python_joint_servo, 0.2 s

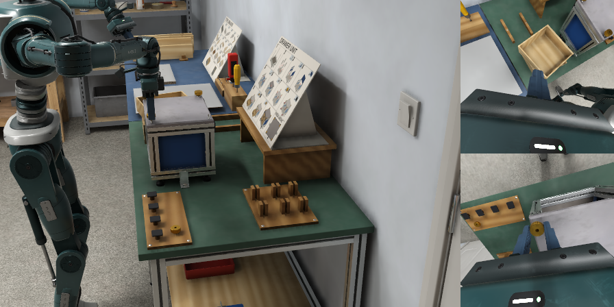R joints 105 66 -108 122 92 -83 -125, 376 -274 1066, 0 0 -100, 0 100 0, 27. L joints 74 108 -71 134 107 -50 -17, 356 322 1147, 49 -42 -76, -65 -76 1, 0. Torso joints 505. Base. Camera 318 -1897 1641, 17 90 -41, 98 -19 -2
right.servo_j([1.825, 1.160, -1.884, 2.136, 1.612, -1.452, -2.186])
right.gripper.move(0.027)
left.servo_j([1.290, 1.878, -1.237, 2.341, 1.874, -0.880, -0.300])
left.gripper.move(0.000)
torso.move(0.505)
base.move(0.000, 0.000, 0.000)

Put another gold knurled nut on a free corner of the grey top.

right.servo_j([1.814, 1.159, -1.888, 2.135, 1.600, -1.441, -2.184])
right.gripper.move(0.000)
left.servo_j([1.290, 1.878, -1.237, 2.341, 1.875, -0.880, -0.301])
left.gripper.move(0.001)
